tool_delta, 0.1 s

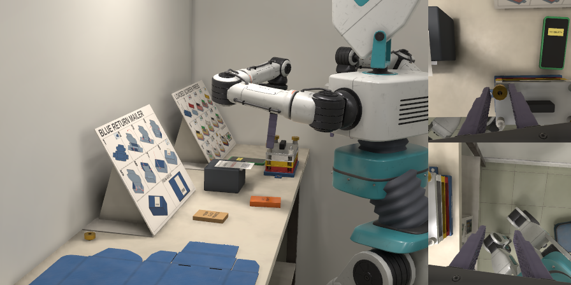R 437 413 1975, 0 100 0, 95 0 -30, 54. L 196 450 1977, -8 100 1, 10 0 100, 35. Base. Camera 561, 0 22 97, 100 -1 0

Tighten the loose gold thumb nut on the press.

R500500500 L501500501501491485481 B500500500
